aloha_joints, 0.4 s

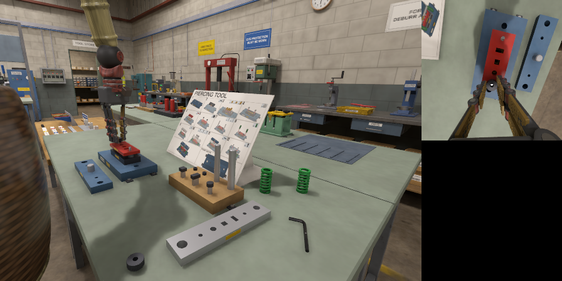R joints -22 36 19 107 0 18 -68, 511 190 979, 1 0 -100, -100 1 -1, 25. Torso joints 427. Base. Camera 57 -518 1178, 81 53 -26, 55 -83 2
[-0.376, 0.621, 0.325, 1.869, -0.002, 0.314, -1.185, 0.19, 0.427, 0.000, 0.000, 0.000]

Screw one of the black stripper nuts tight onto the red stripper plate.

[-0.376, 0.613, 0.342, 1.857, 0.008, 0.320, -0.249, 0.12, 0.427, 0.000, 0.000, 0.000]
